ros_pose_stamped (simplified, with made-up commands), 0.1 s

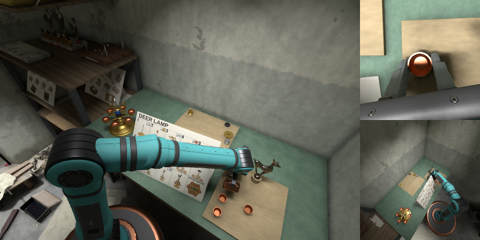R 453 -534 36, 40 -5 -91, -12 -99 0, 35. Camera -76 -372 805, 72 16 -67, 24 -97 2
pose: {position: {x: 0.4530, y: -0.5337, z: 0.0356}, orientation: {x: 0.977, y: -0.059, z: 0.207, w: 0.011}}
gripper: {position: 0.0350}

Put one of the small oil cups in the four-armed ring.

pose: {position: {x: 0.4530, y: -0.5335, z: 0.0440}, orientation: {x: 0.976, y: -0.059, z: 0.207, w: 0.012}}
gripper: {position: 0.0233}
